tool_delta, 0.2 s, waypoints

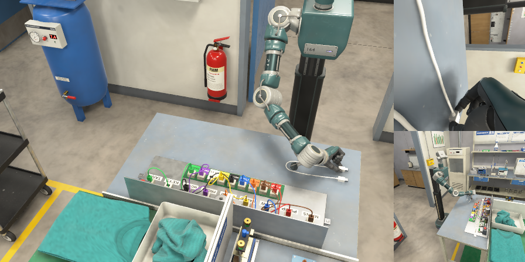R 531 1188 1024, 71 67 -21, 28 0 96, 7, tips 15 31 124, 15 61 126, 6 44 75, -10 40 66, -22 39 60. Base. Camera 2003, -4 68 73, 100 5 0

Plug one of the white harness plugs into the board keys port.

R500500500500500500493t501506498i501493498m500500498r500500498l501499500 B500500500
